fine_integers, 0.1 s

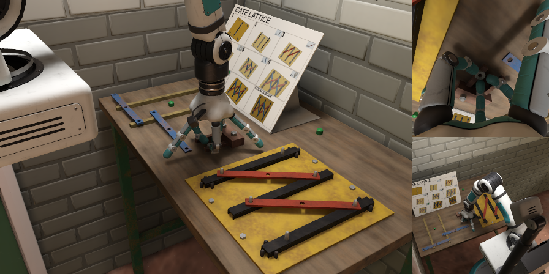R 494 108 10, 0 0 -100, 39 92 0, 23, tips 0 -19 132, 113 -37 129, 12 16 133, -12 16 132, -112 -37 129. Base. Camera 40 -538 512, 48 71 -52, 83 -56 0
49433,10803,975,-6247,-30775,-20,2302,0,-1910,13236,11266,-3681,12931,1155,1588,13297,-1166,1598,13247,-11245,-3651,12907,0,0,0

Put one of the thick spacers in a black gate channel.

49435,10804,976,-6246,-30776,-13,1529,0,-1510,13236,11258,-3680,12939,855,1188,13197,-866,1198,13248,-11183,-3607,12968,0,1,0
